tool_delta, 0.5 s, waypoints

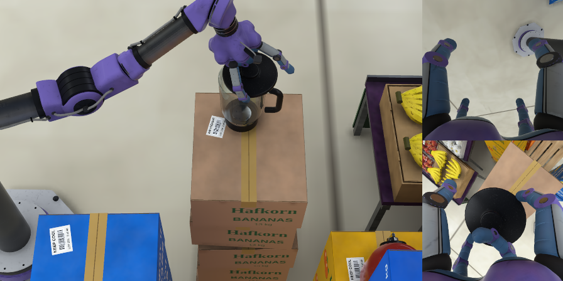R 81 1427 1035, 33 94 -5, -93 33 15, 64, tips 0 -110 179, 80 0 181, 0 -26 114, -80 0 181. L -632 1452 1571, 0 100 0, 45 0 -89, 195, tips 0 110 179, 110 0 179, 0 -110 179, -110 0 179. Camera 2646, -1 87 50, 100 1 0

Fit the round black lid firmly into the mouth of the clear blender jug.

R477520497499500498501t500500500i487500500m500500500r513500500 L500500500500500500500
